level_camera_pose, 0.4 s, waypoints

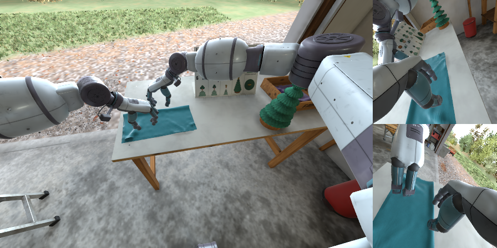R -143 476 541, -2 100 -1, -99 -1 11, 50, tips 21 23 153, 30 93 155, 6 93 155. L -195 481 396, -1 100 1, -86 0 -51, 50, tips 21 -23 153, 30 -93 154, 6 -94 154. Base. Head -10 50. Camera 564, 0 77 64, 100 0 0
R464619385498600499401499511050t500500500i500500500m500500500 L451620349499600501414500449050t500500500i500500500m500500500 B500500500 E500500

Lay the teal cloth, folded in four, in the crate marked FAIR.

R454622384498600500402498479050t500501500 L461623351499600501402500480050
